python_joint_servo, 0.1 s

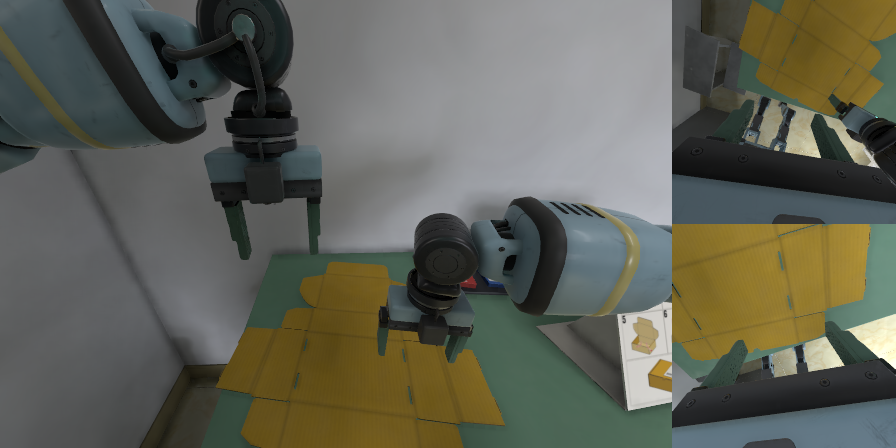R joints 130 30 -100 110 102 -83 78, 443 -99 162, 0 0 -100, 0 -100 0, 103. L joints 147 28 -88 97 -59 103 -93, 427 110 368, 0 0 -100, 24 -97 0, 76. Torso joints 430. Base. Camera 192 10 529, 88 10 -47, 11 -99 0
right.servo_j([2.262, 0.519, -1.752, 1.914, 1.779, -1.455, 1.362])
right.gripper.move(0.103)
left.servo_j([2.564, 0.493, -1.538, 1.691, -1.026, 1.801, -1.630])
left.gripper.move(0.076)
torso.move(0.430)
base.move(0.000, 0.000, 0.000)

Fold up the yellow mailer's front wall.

right.servo_j([2.191, 0.433, -1.787, 1.783, 1.715, -1.406, 1.321])
right.gripper.move(0.100)
left.servo_j([2.546, 0.534, -1.608, 1.856, -1.045, 1.666, -1.342])
left.gripper.move(0.036)
